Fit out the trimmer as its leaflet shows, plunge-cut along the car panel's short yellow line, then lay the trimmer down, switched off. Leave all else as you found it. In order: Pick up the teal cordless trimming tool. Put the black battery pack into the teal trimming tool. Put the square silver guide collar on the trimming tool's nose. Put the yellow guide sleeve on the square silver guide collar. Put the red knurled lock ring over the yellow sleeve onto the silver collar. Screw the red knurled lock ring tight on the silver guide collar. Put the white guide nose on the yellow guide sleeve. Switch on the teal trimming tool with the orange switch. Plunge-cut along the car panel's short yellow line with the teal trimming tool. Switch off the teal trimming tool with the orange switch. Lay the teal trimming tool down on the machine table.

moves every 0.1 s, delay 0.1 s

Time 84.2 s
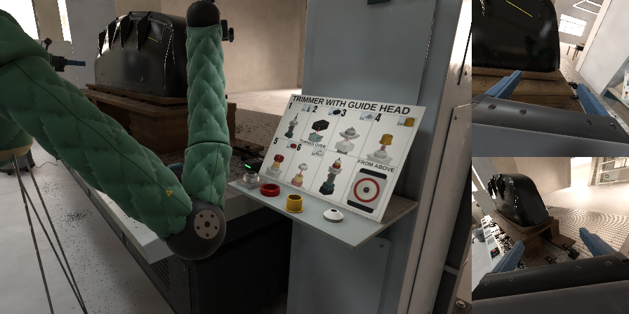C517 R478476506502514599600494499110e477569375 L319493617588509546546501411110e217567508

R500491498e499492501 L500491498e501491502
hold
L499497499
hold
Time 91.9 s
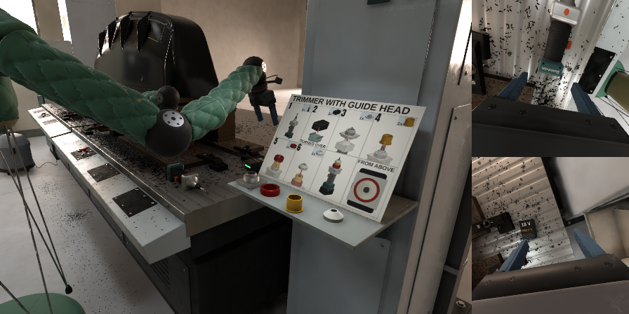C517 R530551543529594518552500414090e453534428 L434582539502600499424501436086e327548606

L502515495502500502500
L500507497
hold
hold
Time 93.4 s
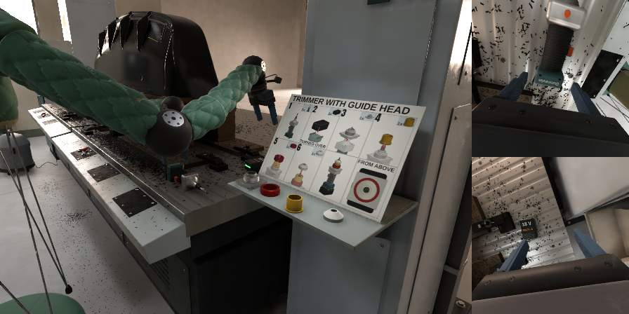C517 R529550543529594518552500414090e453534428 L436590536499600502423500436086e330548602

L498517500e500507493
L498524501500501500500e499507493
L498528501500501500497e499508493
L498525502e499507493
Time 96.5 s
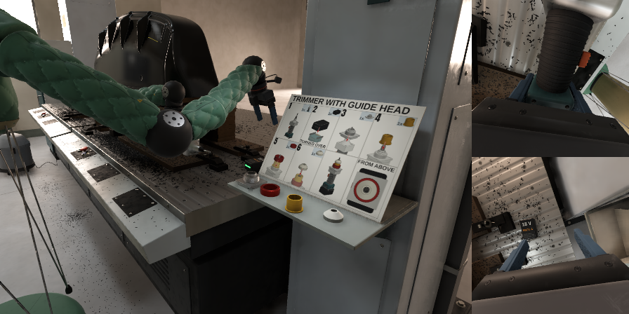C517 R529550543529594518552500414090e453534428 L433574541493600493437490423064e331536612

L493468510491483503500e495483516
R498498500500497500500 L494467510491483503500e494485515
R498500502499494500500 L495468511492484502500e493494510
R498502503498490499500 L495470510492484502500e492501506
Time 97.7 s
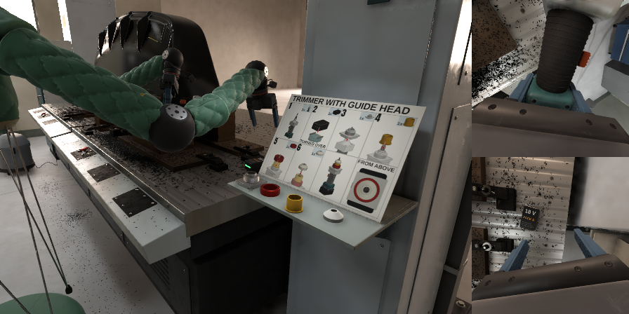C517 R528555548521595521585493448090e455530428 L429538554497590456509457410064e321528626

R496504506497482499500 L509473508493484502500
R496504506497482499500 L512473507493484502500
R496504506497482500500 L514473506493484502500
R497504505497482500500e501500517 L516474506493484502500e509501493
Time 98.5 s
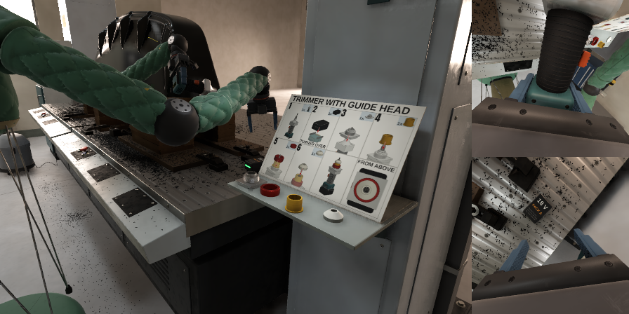C517 R526561553511597521599488501090e456528433 L442518560513579440554443438064e324527624

R496504506497482499500 L521475506494484502500
R496504505496482499500 L521475506494484502500
R496504505496482499500 L521475506494484501500
R497504505497482499500 L518478505495485501500
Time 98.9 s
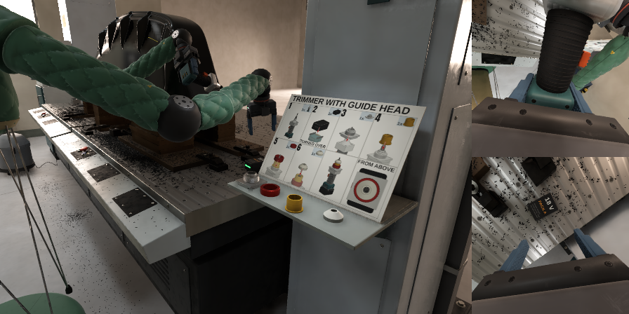C517 R525564556507598518594488532090e458525437 L453508563526572436572441463064e329524622

R497504506497482500500 L515479505495487501500
R496504505497482500500 L510484504497491501500
R497503505497482499500 L506489503498494500500
R497504505497482499500
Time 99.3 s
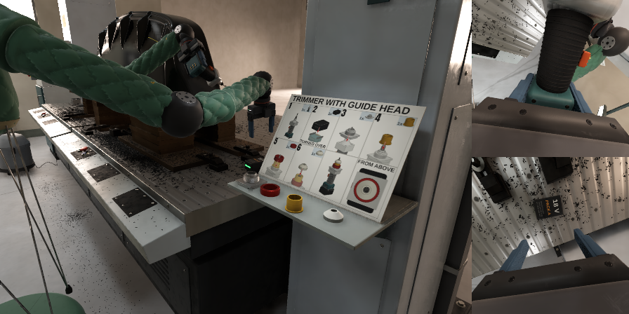C517 R524567558503599515582489557090e459523440 L460501565535569436579442480064e331522621

R497504505497482499500
R497504505497482499500 L498496500
R497503505497482499500 L498496500502500499500
R497504505496483499500
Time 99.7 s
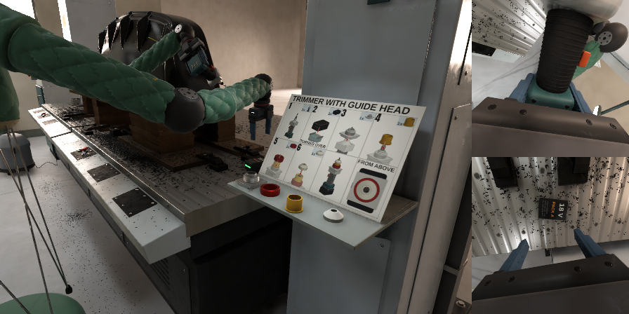C517 R524569560501599511566491575090e459522444 L461501565536568436579441482064e331522621

R497505505496482499500
R497504505497482499500e498500524
R497504504497482499500
R496505505497482499500
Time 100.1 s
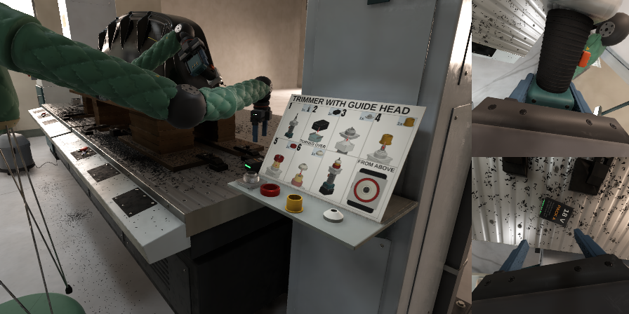C517 R523572562500600506543495590090e459520448 L461501565536568436579441481064e331522621

R497505505497482499500
R497506505497482500500
R497506506498482500500
R498508507499482499500
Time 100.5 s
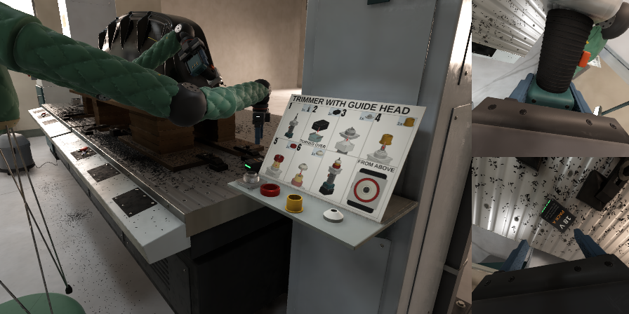C517 R522576564499600501517499599090e459519453 L461501564536568436579441481064e331522621

R497510507500482499500
R496511507500481500500
R497511507500482500500
R497511508500482499500
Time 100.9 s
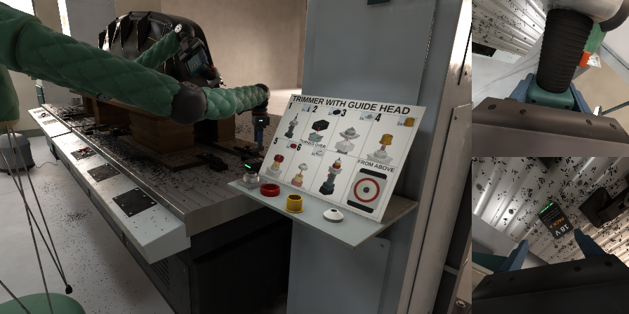C517 R522581568499600500489500599090e459519456 L461501565536568436579441481064e331522621

R497511507500482499500
R497510507500483500500
R497509506500486500500
R498505504500490500500
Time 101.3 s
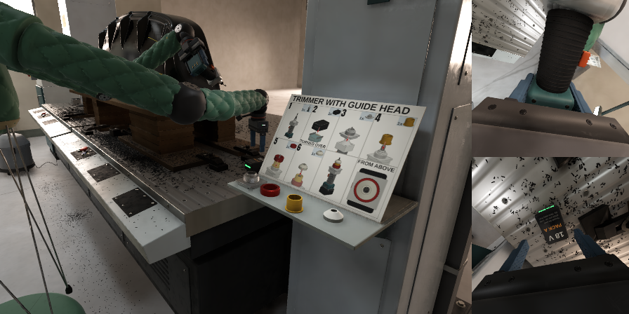C517 R521586571500600500463500593090e458520460 L461501565536568436579441481064e331522621

R499502502500494500500
R498500502500497500500
hold
hold
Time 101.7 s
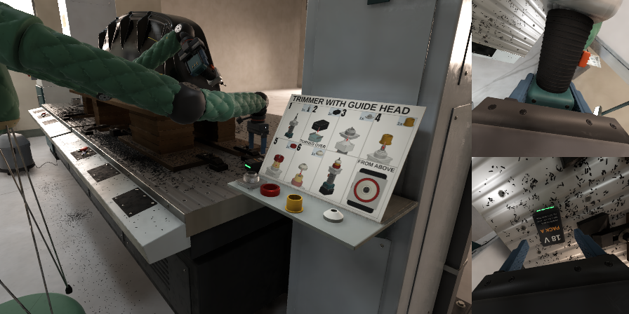C517 R521589572499600500453500588090e458520462 L461501564536568436579441481064e331522621

hold
R498504499500500499496e493508516
R498513499e492510517
R498522499e491510519
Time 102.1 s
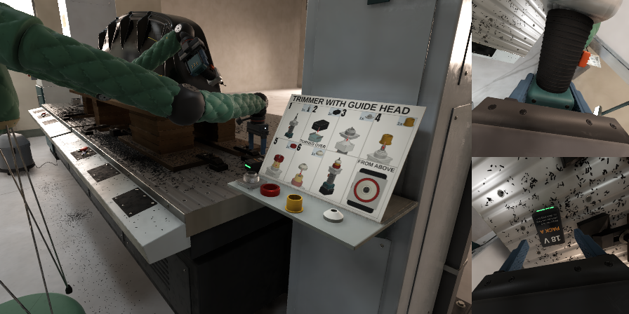C517 R521591572500600500453500588089e457521462 L461501564536568436579441481064e331522621

R499525500501499500500e490511521
R498525500
R498521499
R498516499
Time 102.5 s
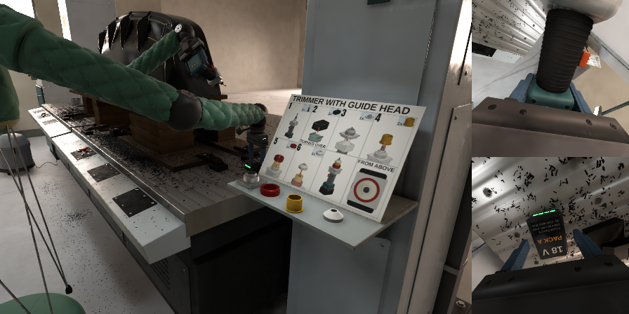C517 R521602572500600500453499588086e455525464 L461501565536568436579441481064e331522621

R498512499
R498505500 L498496501
hold
hold
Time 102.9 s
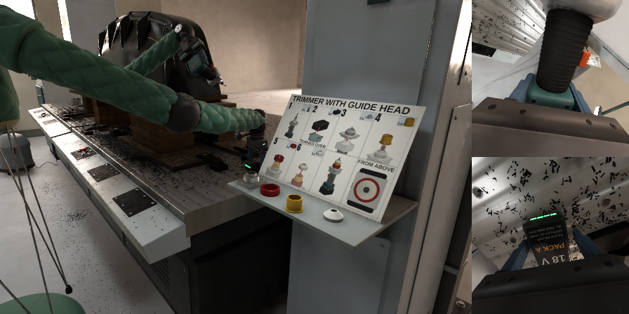C517 R521607572500600501452499588086e454527465 L461501565536568436579441481064e331522621

R499497500500500499460
R499497500500500499460
R499498500500500500460
R498498499500500500460
R498498500500500500460
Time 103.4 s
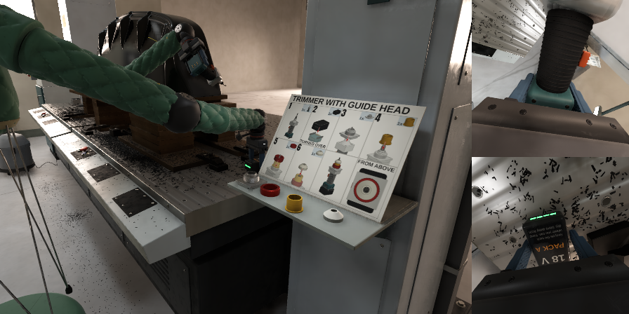C517 R521607572500600500452500588064e454527465 L461501565536568436579441481064e331522621

R498498500500500500490
R498498500500500500490
R499498500500500500490
hold
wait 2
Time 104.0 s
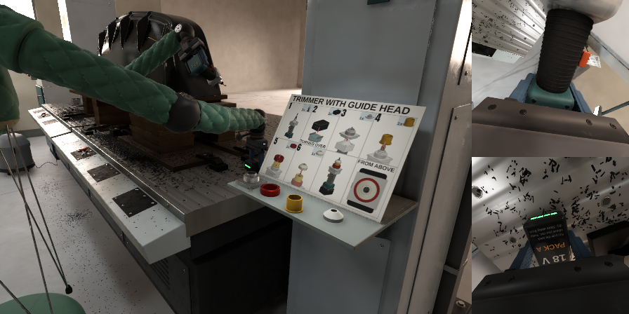C517 R521607572500600500453500588064e454527465 L461501565536568436579441481064e331522621

hold
R498490499
R498482499
R498470499
R496462498501502500500 L497496500502500498500
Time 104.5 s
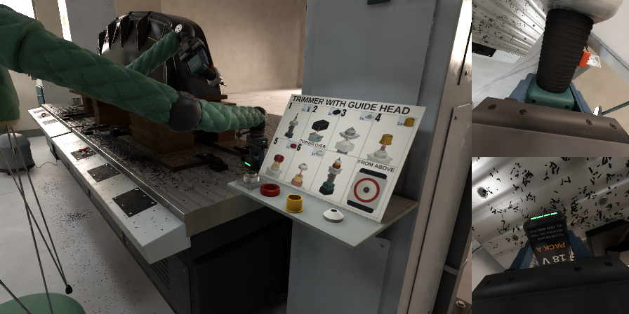C517 R521603572500600500453500588064e454526464 L461501565536568436579441481064e331522621

R491460492503506500500
R485464486506510500500 L498496500501500499500
R482469481508513499500e501507466
R480475479509515499500
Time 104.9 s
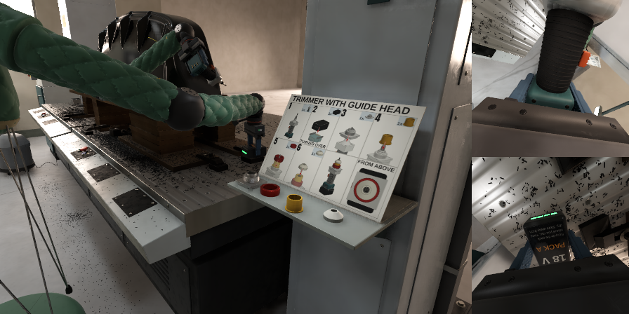C517 R517588568502600507462495592064e458523452 L461501564536568437578441481064e331522621

R479477478510515499500
R479476478510515500500
R478476478510516500500
R478476479510516499500
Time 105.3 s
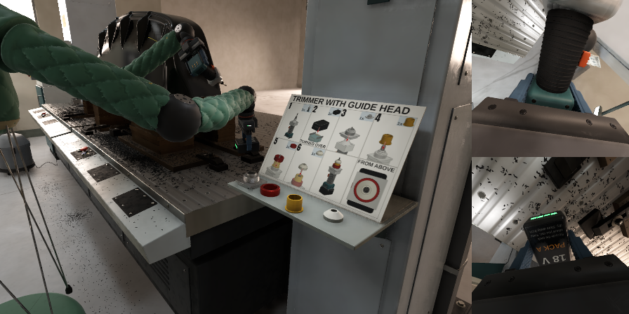C517 R508579558506598520483481597064e458525432 L461501564536568437578441481064e331522622

R479476478510515499500
R479476478510515500500
R480476478510516500500
R480476479510515499500
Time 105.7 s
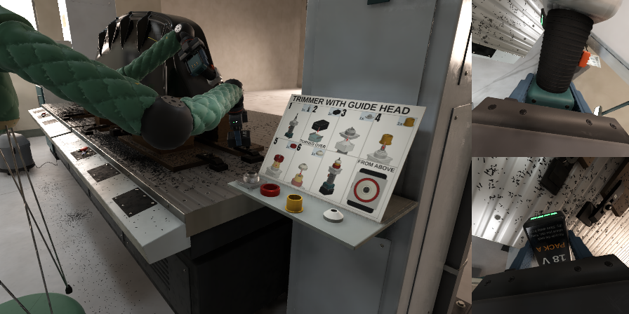C517 R500570549513594532506467594064e456524412 L461501564536568437578441481064e331522622

R480475480510515499500
R481473482510515500500
R482470485511514501500
R483469486511514501500
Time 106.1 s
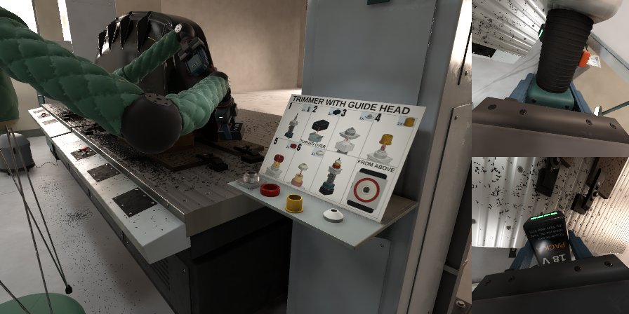C517 R492559541522588542526454585064e452522396 L461501564536568437578441481064e331522622

R484467488511514502500
R485466492512513503500
R486465494512513503500e494502489 L502497500
R487463496512513503500 L506498499
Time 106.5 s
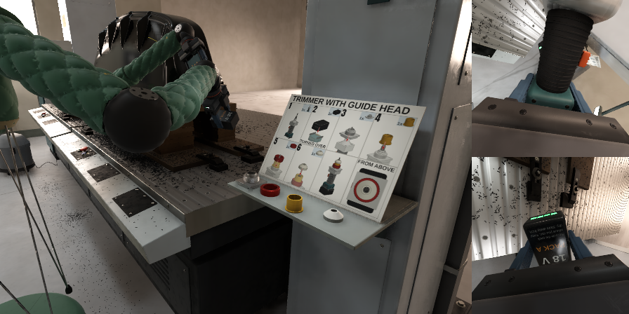C517 R486546536528581551544442568064e450518385 L461501564536568437578441481064e331522622

R488462499513512503500 L512500498
R489460501513512504500 L517501497
R490460502513511504500 L522502495
R491459503514511504500 L526502495
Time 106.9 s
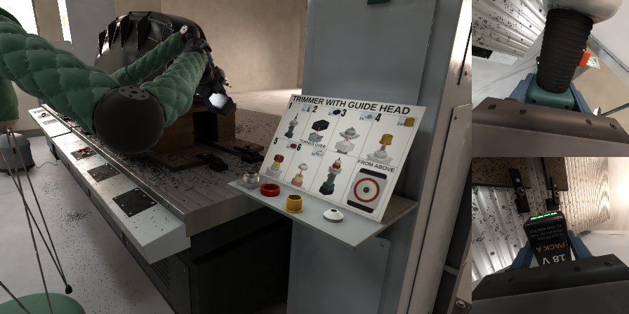C517 R481528536535571561560433544064e448518381 L469503563536568436578441481064e337520617

R491459504514511504500 L530503494502499498500
R491457504514511504500 L533504494
R490458504514510504500 L530503494
R490457504514511504500 L527502494e526491475
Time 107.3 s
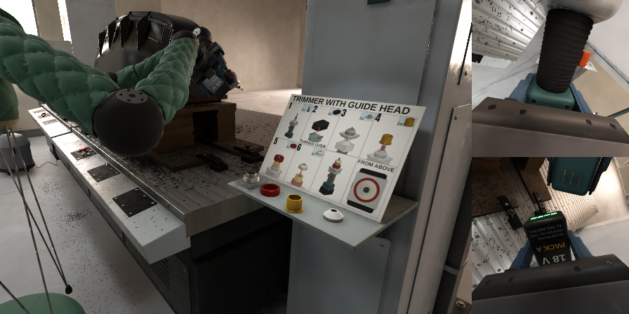C517 R479513537540562567569431522064e447519381 L482506560536569437578441480064e344517612

R492460505514511504500 L521501495e522492478
R494462507514510505500 L516501496e519491482
R501471512514509505500 L511499498e515491486
R507482517514508505500 L506498500e512493489
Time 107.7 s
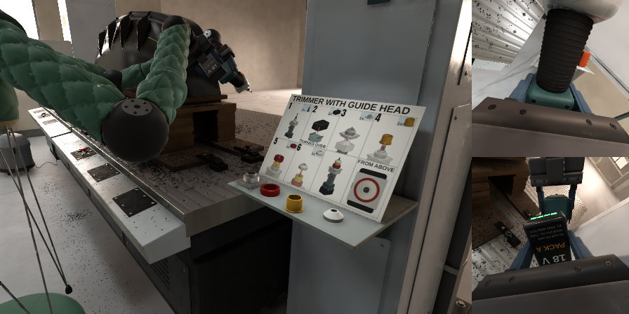C517 R477497540547551572576435496064e448523386 L491508558536569437578441481064e352514605

R510493519511506504500 L502496500e509494492
R510499519507504502500 Le507494494
R507501515504502500500
R505501511
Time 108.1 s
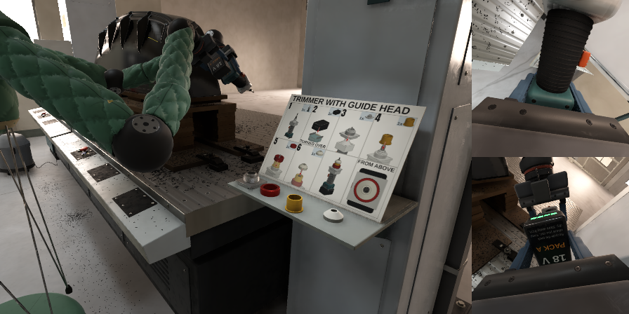C517 R482496548550543575578440482064e447532396 L493508558537569437578441481064e353513603

R501500505501500500500
hold
hold
hold
hold
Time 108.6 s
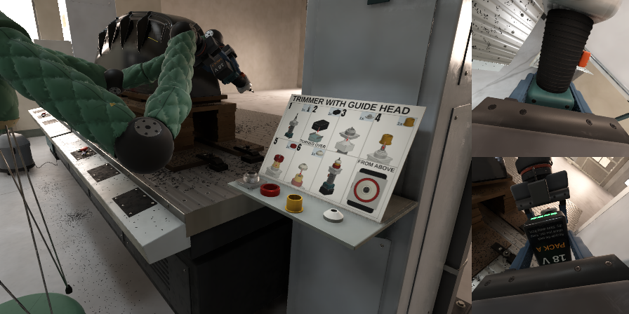C517 R483497550550542575578441481064e447534399 L493508558537569437578441481064e353513604

hold
L497496501
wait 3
R498498501
R498499503500500499500
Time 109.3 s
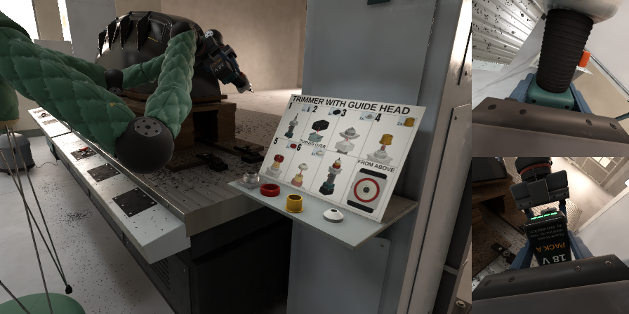C517 R483497550550542575578441481064e447534399 L493508558537569437578441481064e353513604

R498500504 L498496501
R499500504
R500500504
R501499504
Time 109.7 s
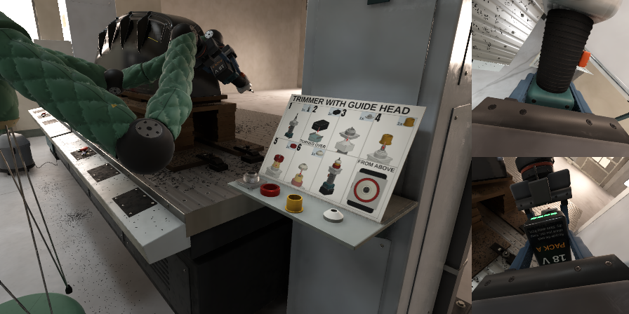C517 R483498552551542575578440481064e447535401 L493508558537569437578441481064e353513604

R501499504
R500499503
R500499503
R500497502
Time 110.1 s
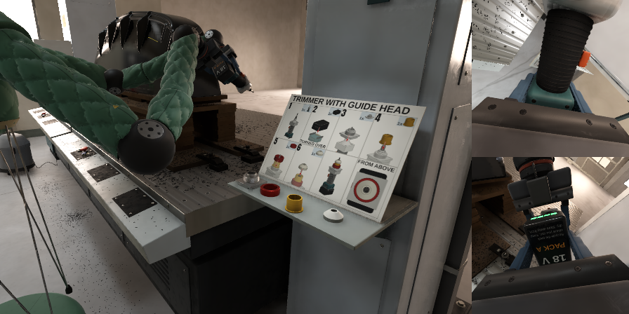C517 R484499554551542575578440481064e447535402 L493508558537569437578441481064e353513604

hold
R499496500
R500496499
hold
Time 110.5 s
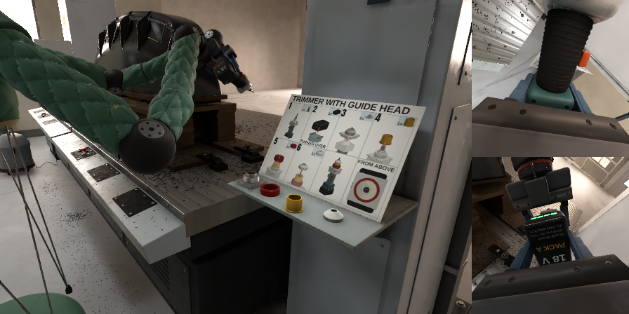C517 R485499554551542575578440481064e447535403 L493508558537569437578441481064e353513604

R499497500
R498498501
R497499502
R498499502
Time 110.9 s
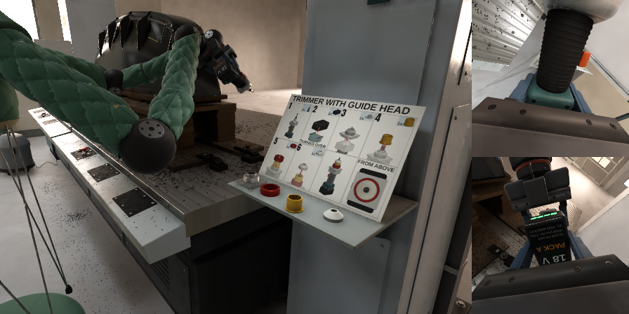C517 R485499554551542575578440481064e447535403 L493508558537569437578441481064e353513604

R499499503
R500499503
R500499503
R500500503
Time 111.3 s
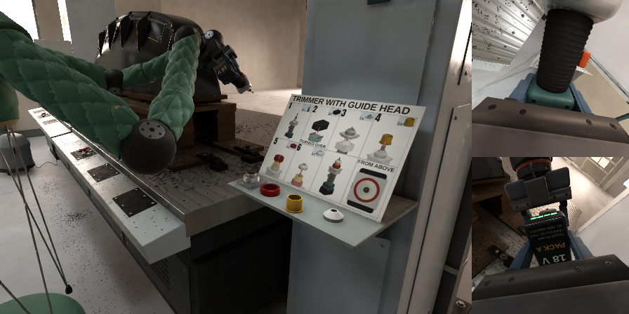C517 R486499555551542575578440481064e447536404 L493508559537569437579441482064e353513604

R500500504
R497497499500500500500 L497496500501500499500
R497497499
hold
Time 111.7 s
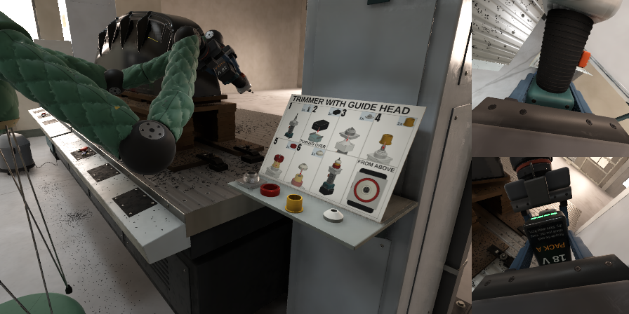C517 R485499554551542575578440480064e447536404 L493508559537569437579441482064e353513604

hold
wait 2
R497497499500499500500
R496496498
hold
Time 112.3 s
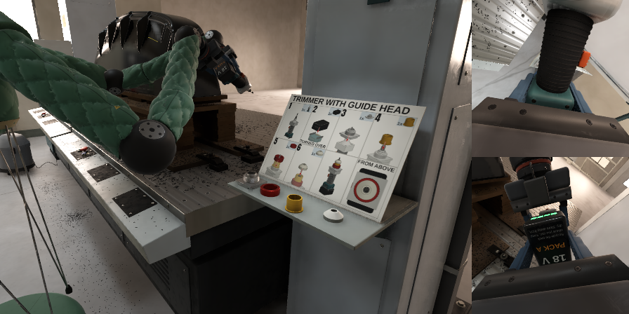C517 R485499555551542575578440481064e447536403 L493508559537569437579441482064e353513604

hold
hold
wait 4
R497497499
hold
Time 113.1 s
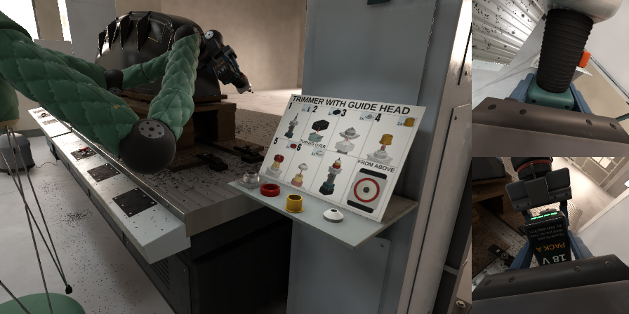C517 R485499554550542575578440481064e447535403 L493508559537569437579441482064e353513604

R498497499
hold
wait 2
R498498499501500499500
hold
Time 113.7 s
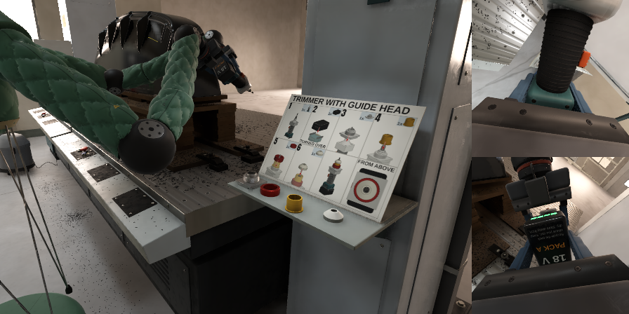C517 R485499554550542575578440481064e447535403 L493508559537569437579441482064e353513604

R499499500
R501500502
R501500503
R499498503
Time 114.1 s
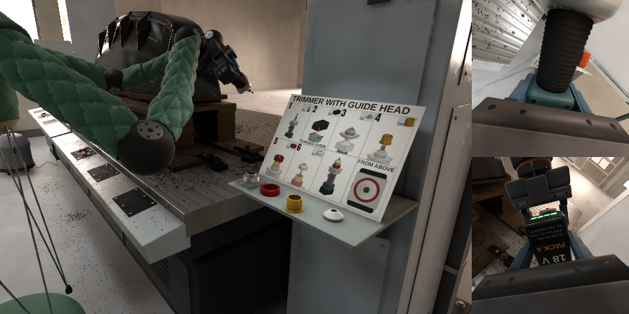C517 R486500554551541576578440481064e447536402 L493508559537569437579441482064e353513604

R498497502
R499498502
hold
R499498501
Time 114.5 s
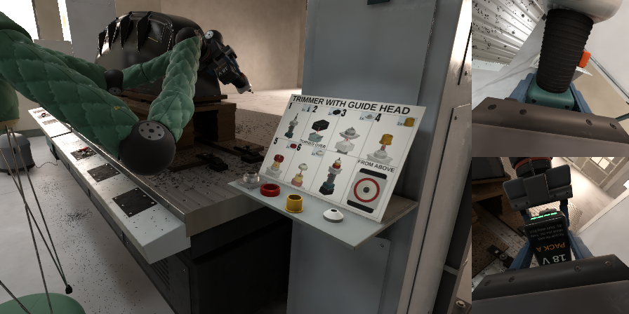C517 R486500555550542576578440481064e447536403 L493509559537569438579441482064e353513604

R499498502
R500498503
R500499503501500500500
hold
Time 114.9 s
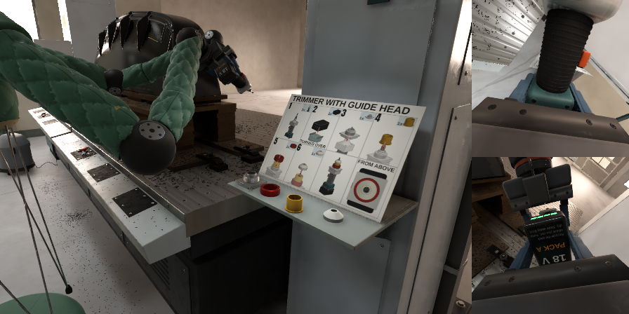C517 R486500556550542576578440481064e447536404 L493509559537569438579441482064e353513604

R499498501
R499497500
R499497500
hold
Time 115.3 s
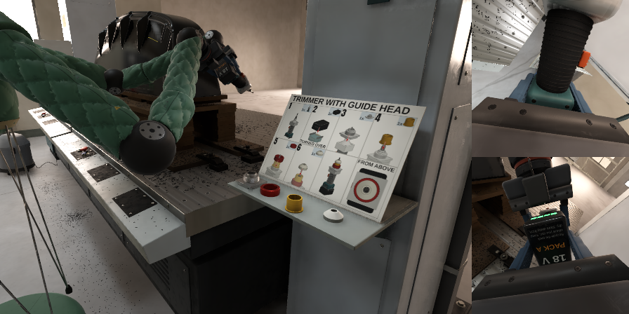C517 R486500556550542576578441481064e447536404 L493509559537569438579441482064e353513604

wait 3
R498497500
R496495499
R495493499
R495493499
R495494498
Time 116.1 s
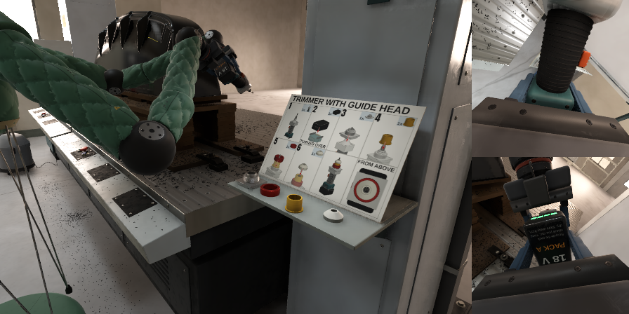C517 R486499555550541576578441481064e447536404 L493509559537569438579441482064e353513604

R496495499500500499500
R499497502
R500499504
R500499503
